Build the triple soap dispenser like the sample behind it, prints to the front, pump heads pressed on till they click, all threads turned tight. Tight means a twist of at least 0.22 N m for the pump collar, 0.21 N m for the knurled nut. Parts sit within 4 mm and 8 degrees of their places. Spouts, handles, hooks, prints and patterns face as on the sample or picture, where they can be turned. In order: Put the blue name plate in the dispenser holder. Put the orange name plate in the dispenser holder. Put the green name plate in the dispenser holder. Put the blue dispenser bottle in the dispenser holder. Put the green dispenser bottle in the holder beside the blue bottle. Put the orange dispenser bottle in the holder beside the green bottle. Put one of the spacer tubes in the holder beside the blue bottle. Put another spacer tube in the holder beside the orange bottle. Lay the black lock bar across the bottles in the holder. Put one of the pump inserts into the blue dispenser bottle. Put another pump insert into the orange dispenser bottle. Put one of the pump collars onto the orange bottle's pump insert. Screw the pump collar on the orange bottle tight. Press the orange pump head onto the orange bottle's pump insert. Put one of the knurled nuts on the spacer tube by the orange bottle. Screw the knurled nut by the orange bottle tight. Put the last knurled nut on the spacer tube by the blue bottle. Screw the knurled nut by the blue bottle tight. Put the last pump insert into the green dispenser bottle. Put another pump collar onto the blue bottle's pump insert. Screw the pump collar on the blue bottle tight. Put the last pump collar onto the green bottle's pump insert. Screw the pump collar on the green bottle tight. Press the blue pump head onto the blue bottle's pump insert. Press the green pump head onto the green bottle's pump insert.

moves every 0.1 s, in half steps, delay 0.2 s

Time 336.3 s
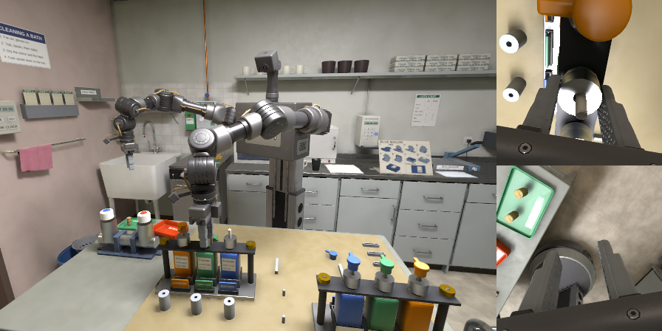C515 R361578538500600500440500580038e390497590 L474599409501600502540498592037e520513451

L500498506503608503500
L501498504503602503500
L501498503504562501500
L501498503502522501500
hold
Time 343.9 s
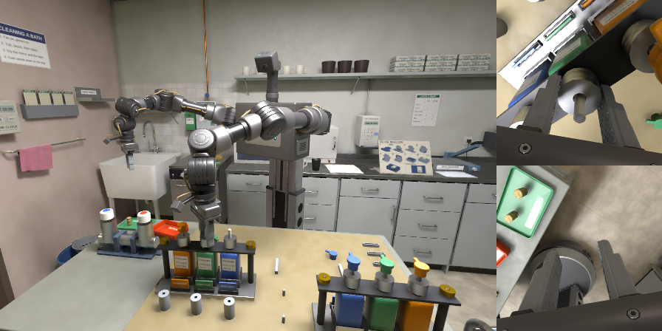C515 R361578538500600500440500580038e390497590 L474600410501600502463499593037e520514452

L499500504505608504500e501500498
L499500504503608503500e500500500
L499500504503608503500e500500500
L499500504505608504500
L501500503505608504500
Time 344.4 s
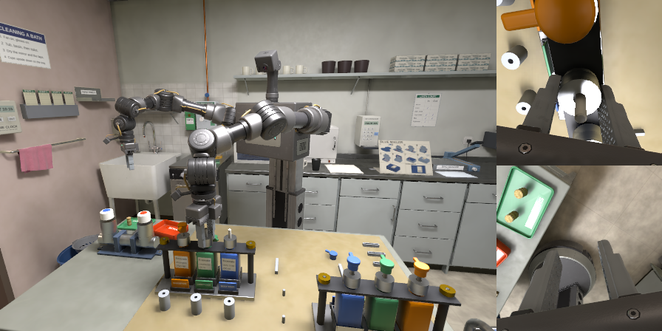C515 R361578538500600500440500580038e390496590 L474600409501600502560498580037e520514451

L501500503503606503500
L501500503502582501500
L501498503502540501500
hold
hold
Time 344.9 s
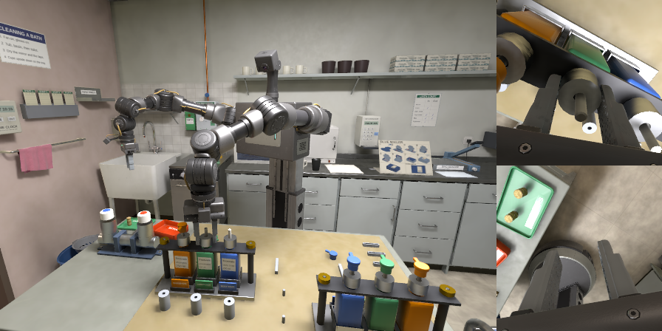C515 R360578538501600500440500580038e390497590 L474600410500600503599499513037e521510451

L502500501
L502500501500500500510
L502498501500500500509
hold
hold
L500500500
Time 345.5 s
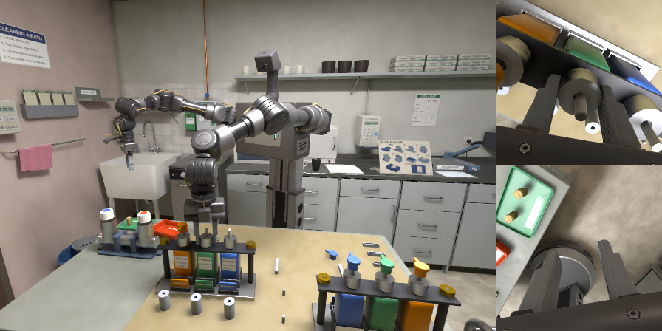C515 R360578538500600500440500580038e390497590 L474600410500600503599499513046e521510451

hold
L500500500501478498500
L500500500501436498500
L500500500499408497500e492530506
L503500499499398496500
L500500500499400496500
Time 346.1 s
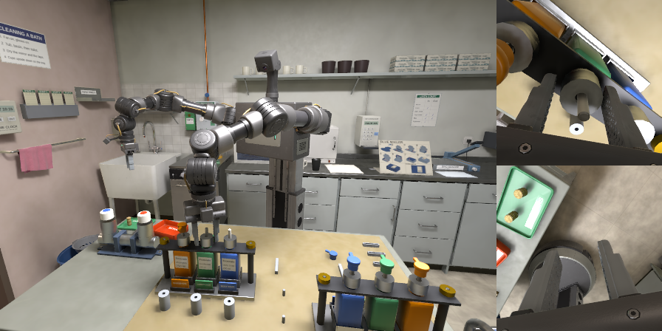C515 R360578538500600500440500580038e390497590 L474600410500600503586498552046e520514451

L499500502499400497500
L501500503499398497500e488522511
L502500501499400496500e490512511
L500500500499400496500e494502504
L500500500499398497500e503498497
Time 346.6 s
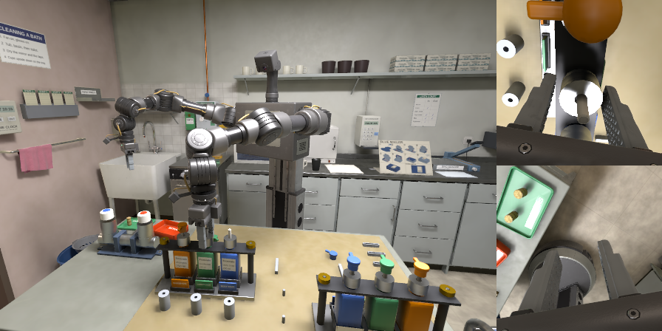C515 R360578538500600500440500580038e390497590 L474600410501600503506497600046e516520454

L501500498499398497500e503498497
L500500500499400497500e500500500
L499500502499398497500e499502502
L500500500501400498500e499504502
L502500501501412496500e500498500
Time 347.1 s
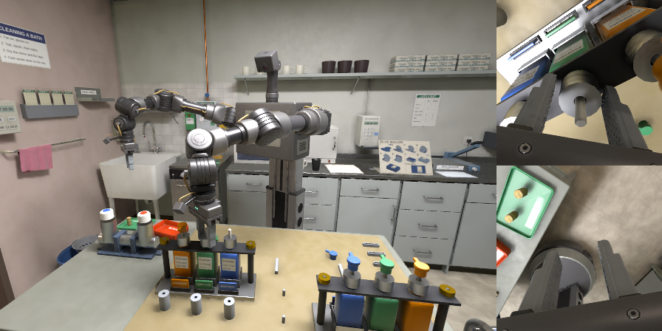C515 R361578538500600500440500580038e390497590 L474600410500600503422498562046e516520454

L500500500501440498500
L500502500498466499500e503500499
L502502501500486500500
hold
hold
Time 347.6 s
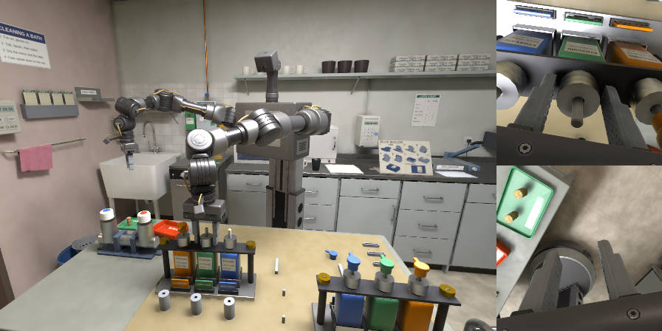C515 R360578538500600500440500580038e390497590 L474600410500600503401500517046e517520454

L500500500500500500483
hold
hold
hold
hold
hold
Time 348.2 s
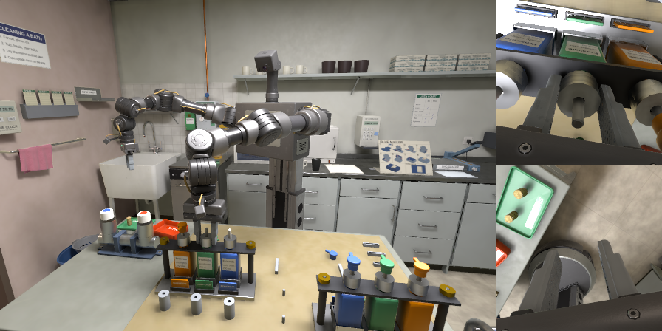C515 R360578538501600500440500580038e390497590 L474600410500600504401500517037e517521454

L500500500500510500500
L500500500500524500490
L500502500499548502500
L500500500499578502500
L500500500501596503500
L500502500502602505500e512484489
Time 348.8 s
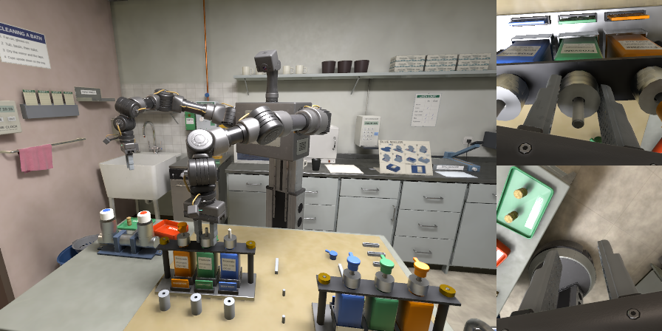C515 R361578538500600500440500580038e390497590 L474600410501600503414499551036e518517453

L500500500502604505500e506494494
L500500500502602505500e504500499
L499502502502604505500e503502497
L499500502502604505500e503500497
L500500500504602506500e506498496
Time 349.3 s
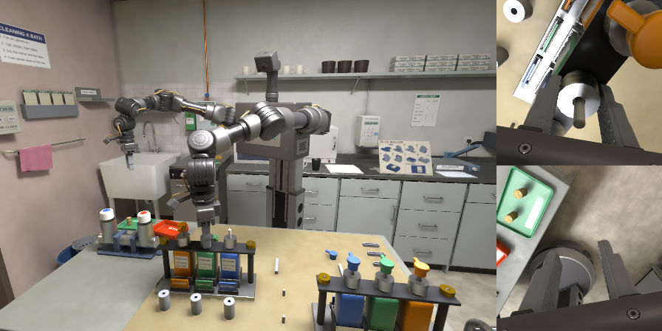C515 R360578538501600500440500580038e390497590 L474600410502600502495498600036e519515452

L501500503505602504500e504498495
L501500503503608503500
L499500502503610503490
L504500501504586501500
L504500499504544501500
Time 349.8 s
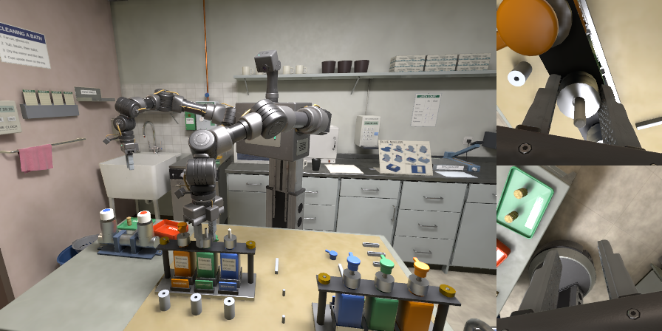C515 R360578538500600500440500580038e390497590 L473600410501600502578498562037e521512451

hold
hold
hold
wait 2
L502500501501504498510
L502500501501504498509
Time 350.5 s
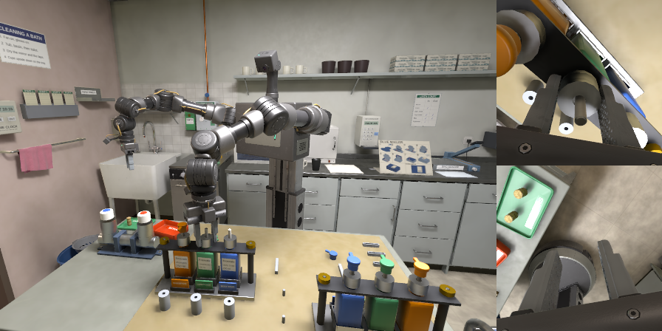C515 R360578538501600500440500580038e390497590 L474600410500600503588499547037e521511451

hold
hold
hold
hold
L500482500
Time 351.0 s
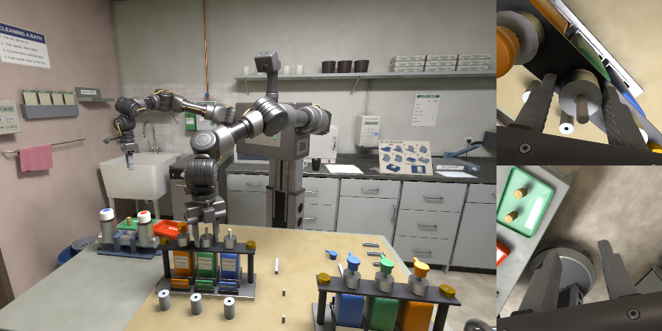C515 R360578538500600500440500580038e390497590 L474600410501600503589498546046e521511451

L502452501
L509432503
L523430508500498500500
L544442513500496500503
L568458517500494500500e586446458
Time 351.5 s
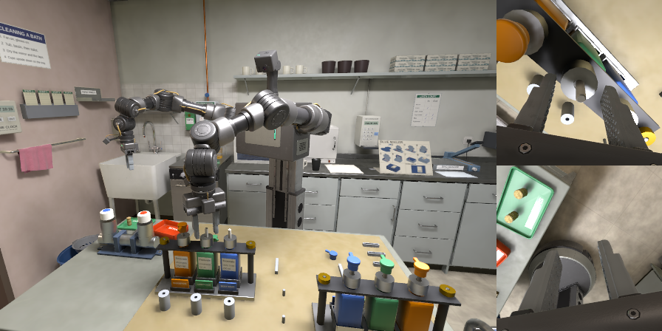C515 R360578538501600500440500580038e390497590 L475590410501600503589498546046e525500450

L593478524500492500500
L615498529500492500500e635476441
L625514535500492500500e644494446
L627526536500490500500
L625536535501490498500e628526466
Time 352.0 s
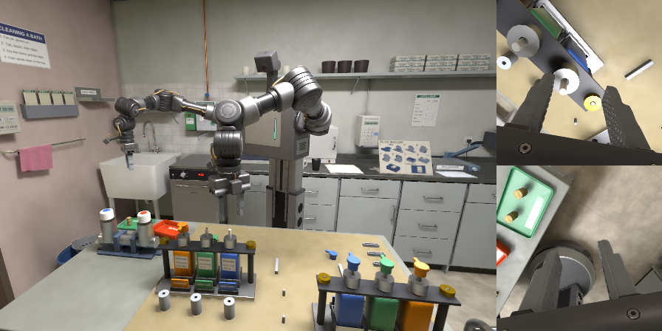C515 R360578538501600500440500580038e390497590 L499583417500600502586499552049e556491437

L624546534501490498500e626542472
L620552533500492500500e616542483
L616556532500492500500e608536493
L615560534500492500500e606552499
L613564533501492498500e609564504
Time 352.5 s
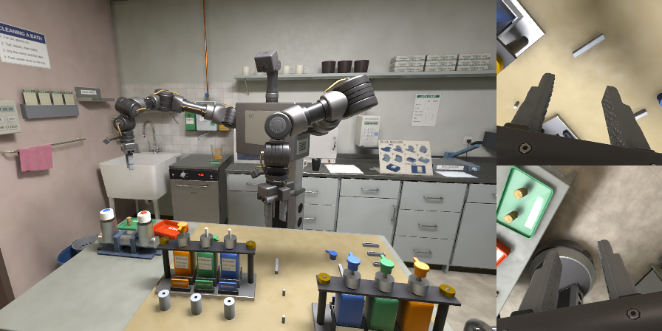C515 R360578538501600500440500580038e390497590 L532594426500600501581500559049e590499431

L614566531501490498500e605558513
L610568530500492500500e606564524
L608570529500492500500
L607570528500492500500e601560539
L593560526498494499500e584548544
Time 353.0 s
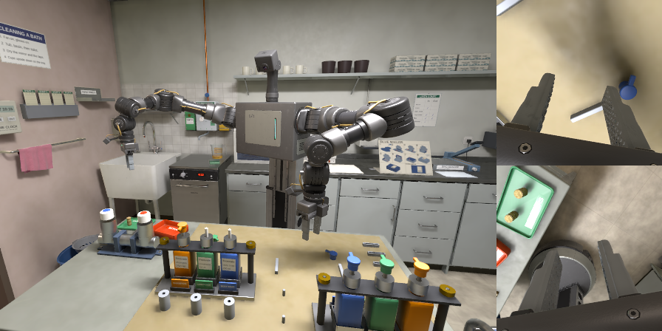C515 R360578538501600500440500580038e390497590 L563613434500600501576500565049e619517436

L573548521498494499500
L544530513
L517514506
hold
hold
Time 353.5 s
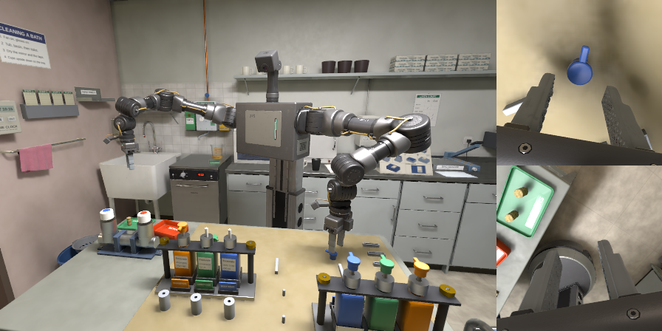C515 R361578538500600500440500580038e390497590 L583626440500600500573500569049e634524443

hold
hold
L492520504500498500500
L485540506
L488542504500498500500
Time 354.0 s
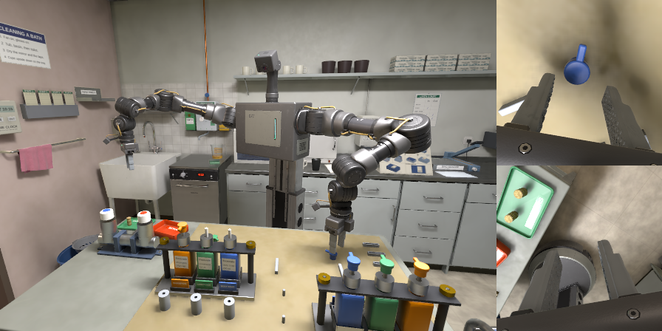C515 R361578538500600500440500580038e390497590 L582626440500600500572500569049e633525442

L496532501
L502516501
hold
hold
L500500500500500500460
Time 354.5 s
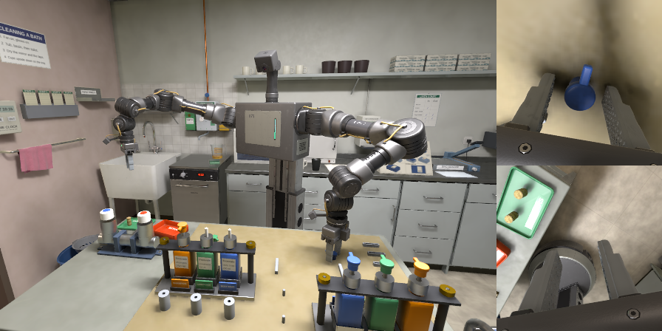C515 R360578538500600500440500580038e390497590 L580634440500600500572500570049e629528441

L498500499500500500460
L498500499500500500460
L500500500500500500469
hold
hold
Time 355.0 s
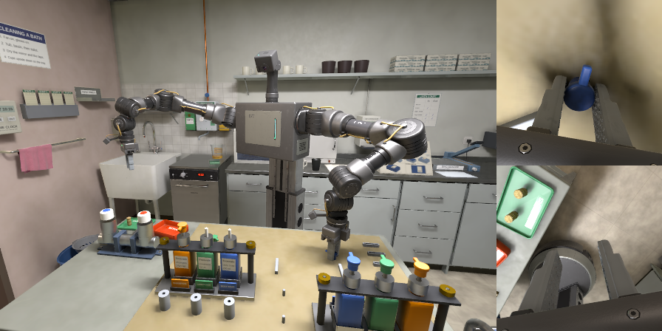C515 R360578538501600500440500580038e390497590 L580634440500600500572500570026e629528441

L500474500
L494450498500496500500
L475446493500480500500
L450450485500462500500
L423446473501442498500
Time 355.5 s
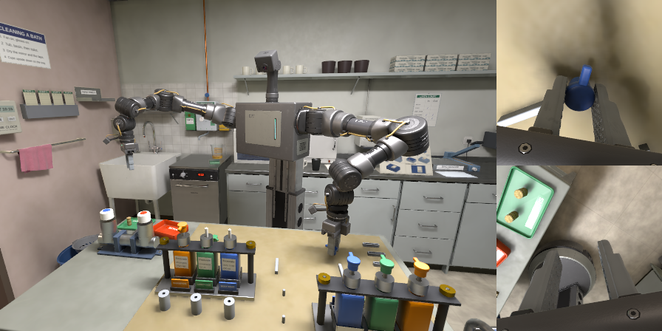C515 R361578538500600500440500580038e390497590 L578626440500600500567501574026e630525441

L400440465501426498500
L390440464500416500500
L392442465500414500500
L390440464500414500500e395454474
L390442464500414500500e392446482
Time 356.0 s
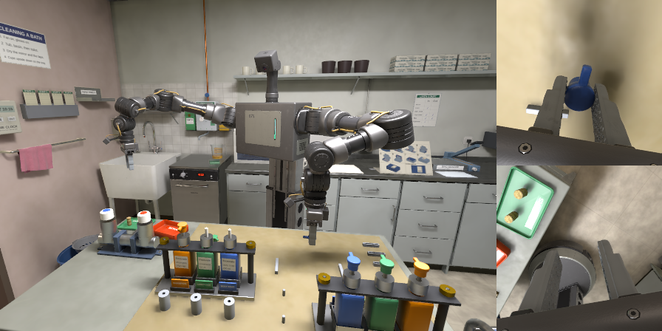C515 R360578538500600500440500580038e390497590 L552611431500600500505500600026e607518431

L388444463500414500500e389444491
L388446461500414500500e394448499
L390446462497414501500e394452508
L388446461497412501500e389460515
L390450464500414500500e387472520
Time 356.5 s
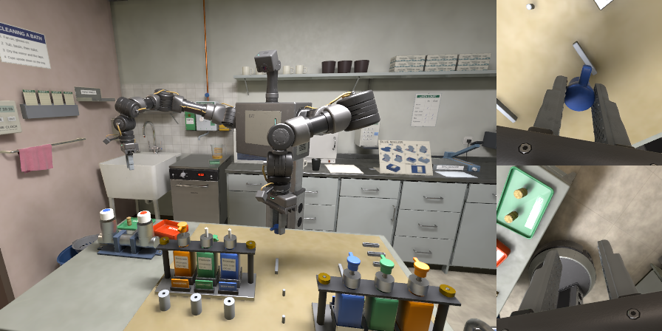C515 R360578538500600500440500580038e390497590 L521595421500600501430500572026e577504430

L395454466500418500500e389478527
L415464471498432499500e408488527
L438476478498452499500e433498523
L468488489499474502500e464500513
hold
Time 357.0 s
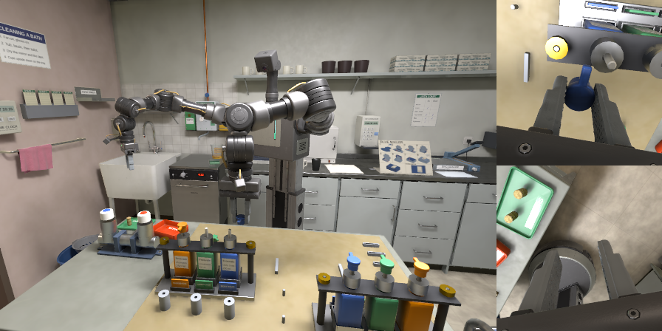C515 R360578538501600500440500580038e390497590 L496584412500600500401500512026e550499436

hold
hold
L489506488
L476510479
L479512482499500497500
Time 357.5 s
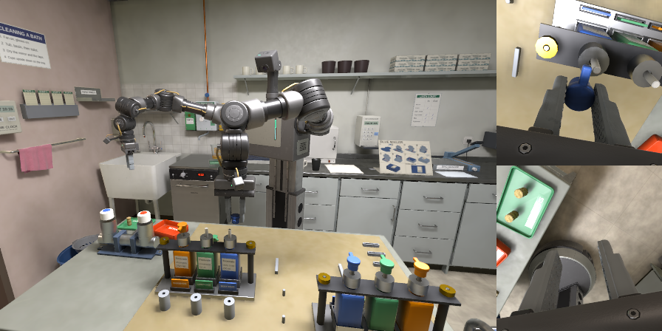C515 R361578538500600500440500580038e390497590 L494584411499600500400499508026e548499437

L489512490
L499510497
L504510499
L504508501
hold
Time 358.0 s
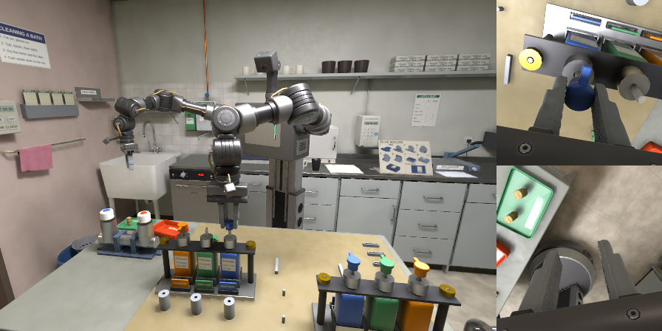C515 R360578538500600500440500580038e390497590 L491587408501600500400501509026e543502439

L498502499
hold
L501502498
hold
hold
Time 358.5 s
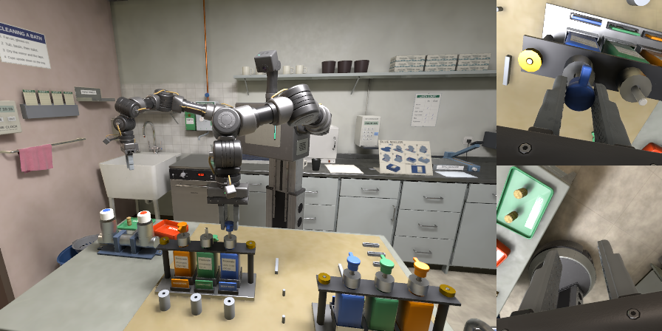C515 R360578538501600500440500580038e390497590 L491588408501600500400501508026e542503439

L502504501
L500506500
L500508500
hold
hold
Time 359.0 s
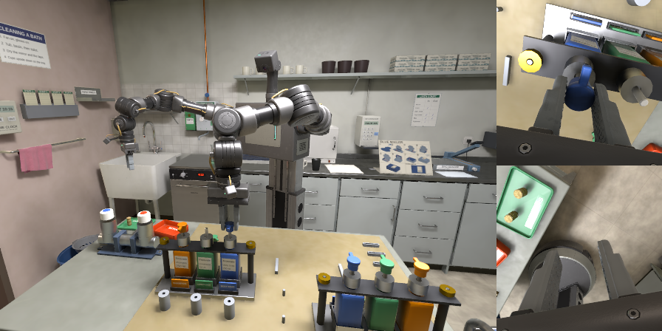C515 R360578538500600500440500580038e390497590 L491588408500600500400500508026e542503439

L500512500
L500520500
L501522498
L503526499
L503532499
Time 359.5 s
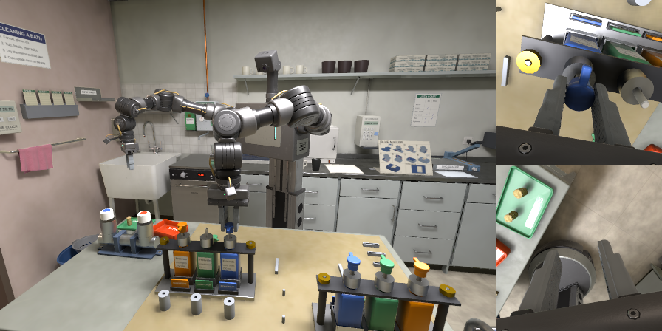C515 R361578539500600500440500580038e390497590 L491589408500600500400500508026e542504438

L503536499
L503530499
L503528499
L503520499
L503512499
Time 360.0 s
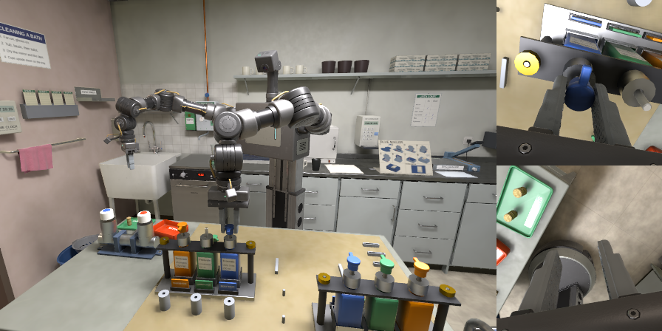C515 R361578539500600500440501580038e390497590 L491591408500600499400500508026e542505438

L503504499
L503496499
hold
L500496500
hold
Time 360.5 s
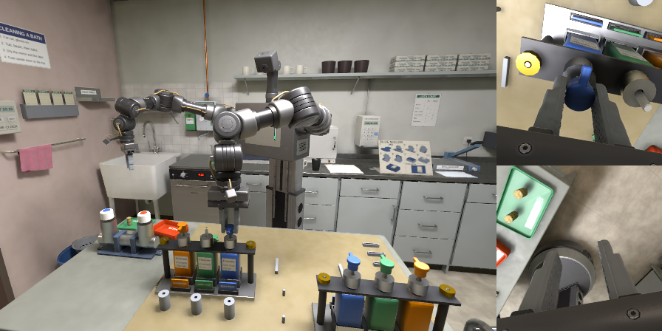C515 R360578538501600500440500580038e390497590 L491590408500600500400500508026e543504438

hold
L500496500500500500512
hold
hold
hold
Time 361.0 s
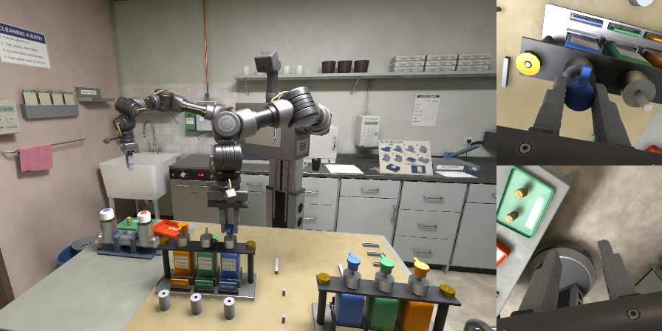C515 R360578538500600500440500580038e390497590 L491590408501600500400501508027e542504438

L501496503
L500476500
L499458504
L492460525500494500500
L484478547500486500510e504472506
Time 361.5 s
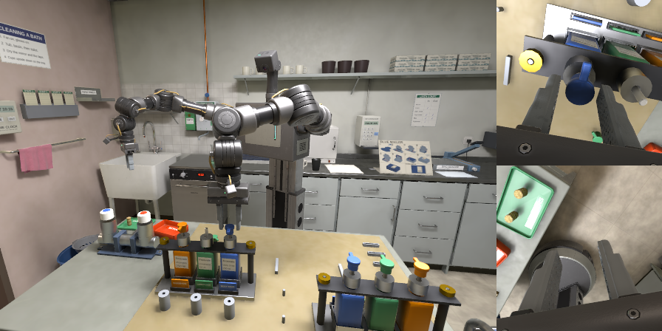C515 R360578538501600500440500580038e390497590 L491585408500600500400500508038e543501439

L476502568500478500500e503484503
L471526585500472500500e492498504
L467550595500468500500e482516504
L465568600500466500500e473534505
L463578601502466501500
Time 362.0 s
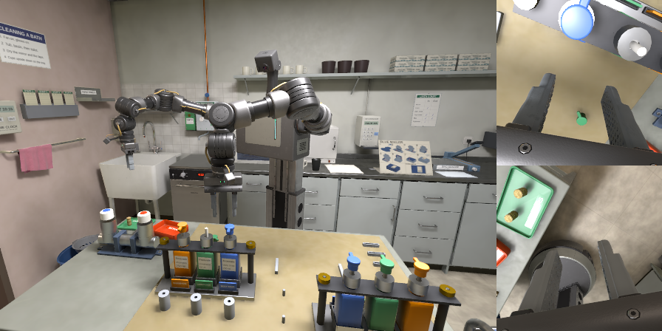C515 R361578538500600500440500580038e390497590 L484588428500600499401500487048e541499440

L464580598502468501500
L466582598500468500500
L467584596500468500500
L467584595499470502500
L468580586499472502500
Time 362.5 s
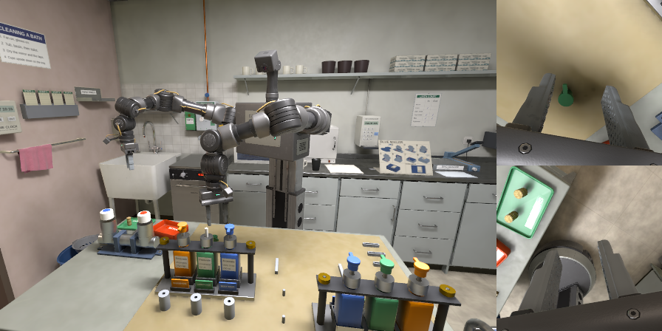C515 R360578538500600500440500580038e390497590 L475610455501600500410501457048e529516445

L475566572502476501500
L482548553502482501500
L491524526
hold
L502500501500500500500
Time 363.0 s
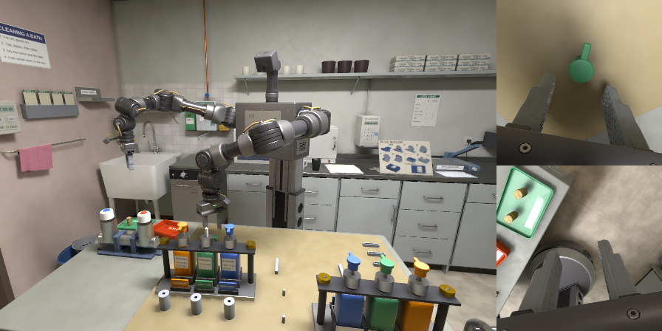C515 R360578538501600500440500580038e390497590 L468626472500600500419500441048e519530452

hold
L501502498
L506518487
L514536479500498500500
L512542483
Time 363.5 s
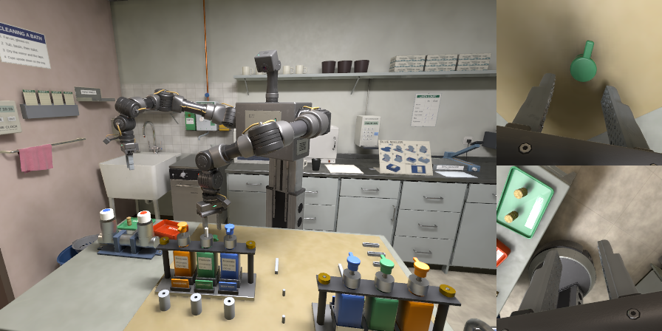C515 R360578538501600500440500580038e390497590 L469627471500600500419500441048e520531452

L505536493e499518504
L500520500
hold
hold
L500500500500500500460
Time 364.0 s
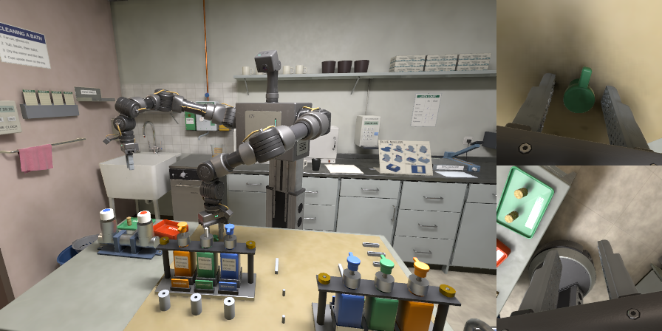C515 R360578538501600500440500580038e390497590 L470635469500600500420500440048e520535452

L501500498500500500460
L501500498500500500460
L500500500500500500468
hold
hold
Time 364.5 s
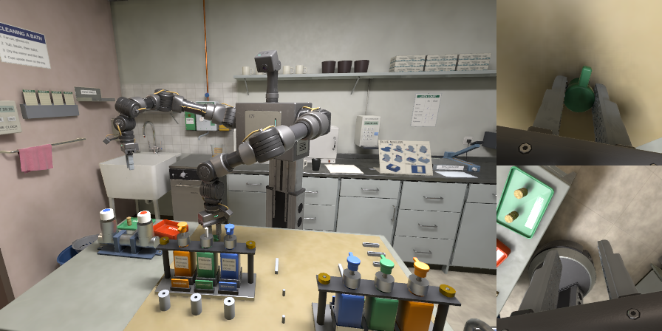C515 R360578538500600500440500580038e390497590 L470635468500600500420500440026e520535452

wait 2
L501470498
L502440494500502500500
L502424471500512500500
L502418446500520500500
L503410423500528500500
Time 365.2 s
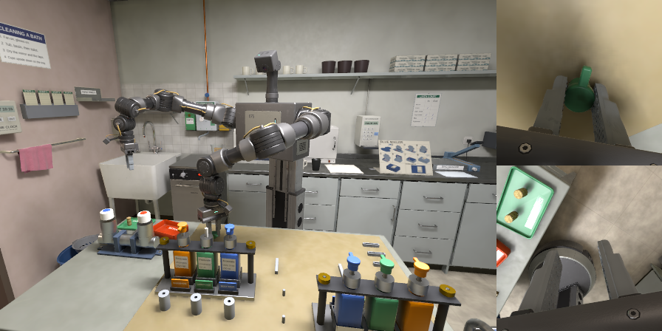C515 R360578538501600500440500580038e390497590 L470626467500600500419500442026e522527449

L504406410500532500500
L503404406500534500500e522420491
L503404406500536500500
L503406406500536500500
L504414404498536499500
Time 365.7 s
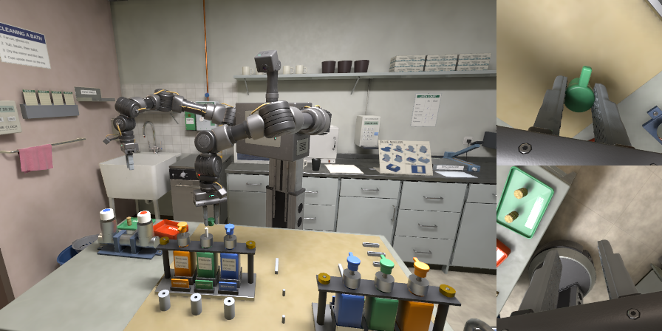C515 R361578538500600500440500580038e390497590 L471601445500600500406500467026e529507446

L502436401498536499500
L501460405498534499500
L501484418498530499500
L501500435500526500500
L500506462500516500500
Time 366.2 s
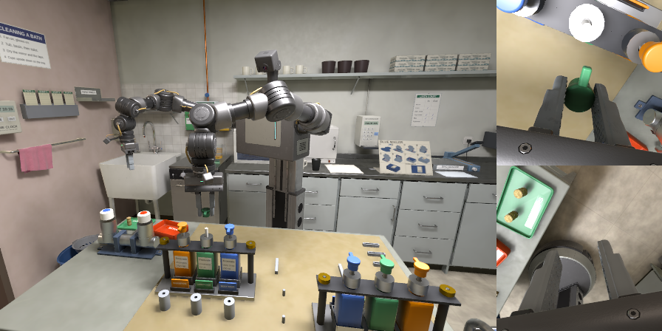C515 R361578538500600500440500580038e390497590 L472583419500600500400500499026e524501451

hold
L503502499
L502500501
hold
hold
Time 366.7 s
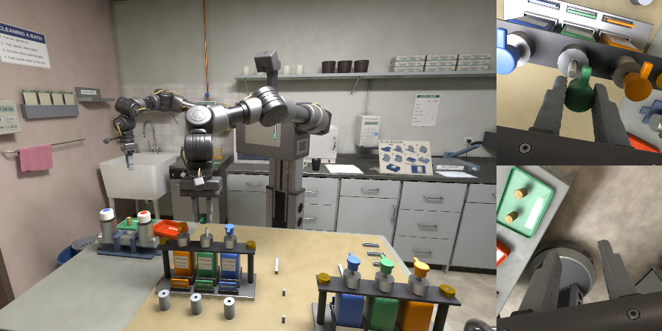C515 R360578538500600500440500580038e390497590 L472584412500600500400500509026e521503453

L506504496
L511508491
L511510491498498499500
L508512494
L503512497
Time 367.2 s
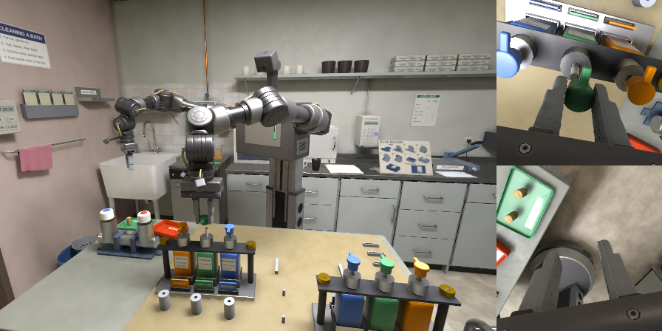C515 R360578538501600500440500580038e390497590 L473585411500600500400500508026e522504451

L500512500
L499508502
hold
hold
L501502498
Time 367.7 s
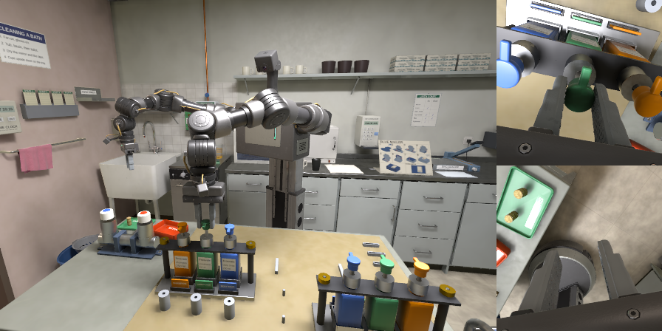C515 R360578538501600500440500580038e390497590 L474588410500600499400501508026e522505451

hold
L502502501
L502502501
L500504500
L500506500
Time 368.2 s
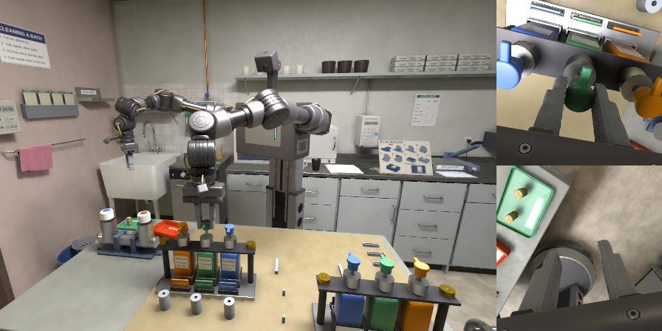C515 R360578538501600500440500580038e390497590 L474588410500600499400500508026e522505451

L500508500
hold
hold
L500514500
L500520500
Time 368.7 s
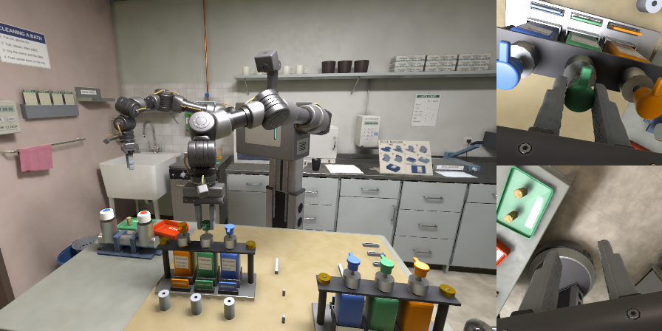C515 R361578538500600500440500580038e390497590 L474589410500600499400500508026e522506451

L500522500
L502528501
L500532500
L500536500
hold
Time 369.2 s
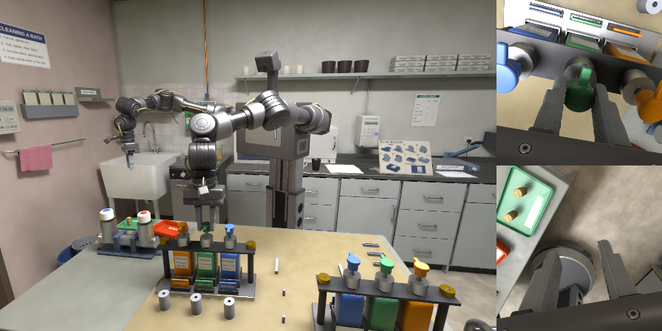C515 R361578539500600500440501580038e390497590 L474591410500600498400500507026e522508450

hold
L500522500
L500512500
L500504500
L501498503
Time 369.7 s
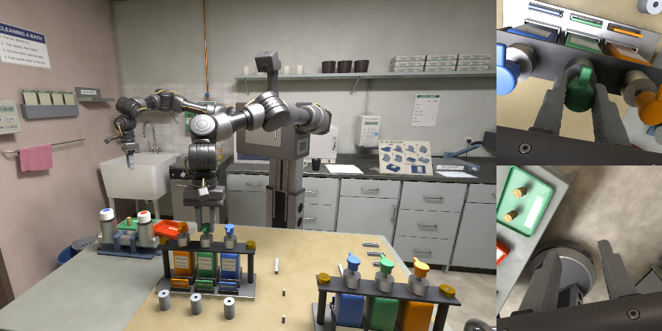C515 R361578538500600500440500580038e390497590 L474591410500600499400500508026e522508451

L501496503
hold
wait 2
L500496500
L500494500
hold
